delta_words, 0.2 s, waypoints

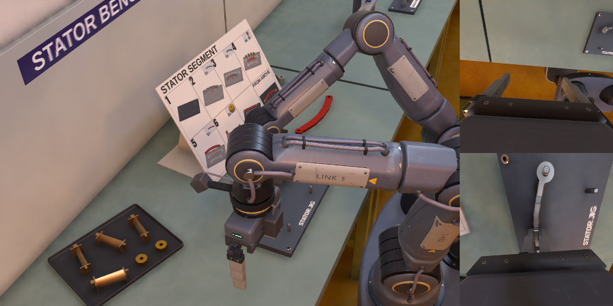R 27 1009 1045, 0 100 0, 89 0 -45, 9. L -3 753 638, 0 100 0, 45 0 89, 110. Base. Camera 1039, -4 64 77, 100 6 0

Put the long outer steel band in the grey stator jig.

R down 1 tipaway 0 open 15 L right 0 tipaway 0 B500500500
